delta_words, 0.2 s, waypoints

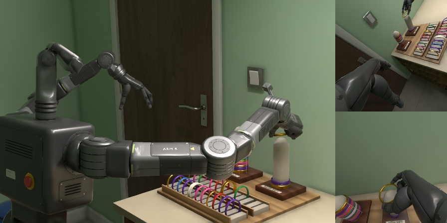R 391 457 1606, -18 73 65, 96 0 27, 43, tips 15 7 124, 15 84 125, 7 45 62, -10 43 56, -22 41 51. L -145 396 1867, 0 100 0, -99 0 -10, 96, tips 15 12 123, 21 -106 124, 4 -106 125, -13 -107 122, -28 -104 102. Base. Camera 691, -1 22 98, 100 3 0

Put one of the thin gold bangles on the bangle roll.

R down 30 tipaway 7 tipleft 1 close 15t501512499i501488499m500499501r500500500l500500500 L right 0 B500500500
